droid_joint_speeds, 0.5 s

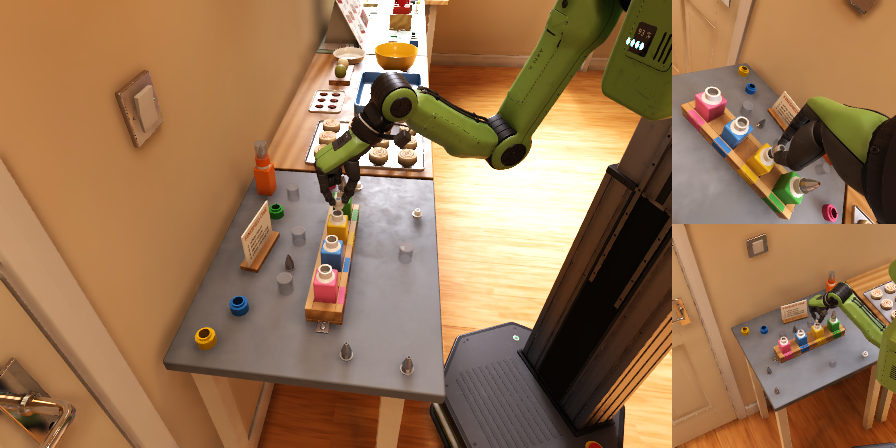R joints 12 5 113 -88 8, 523 -190 141, -1 0 -100, 99 -13 -1, 3, tips 15 33 124, 17 57 126, 7 45 63, -10 42 56. Torso joints 803. Base. Camera 698 462 657, -19 -73 -65, -96 27 -2

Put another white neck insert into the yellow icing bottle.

[0.00, -0.01, -0.04, 0.03, -0.01, 1.00, 0.000, 0.000, 0.000, 0.000, 0.000, 0.000, 0.000, 0.000, 0.000, 0.000, 0.000, 0.000, 0.000, 0.000, 0.000, 0.000]
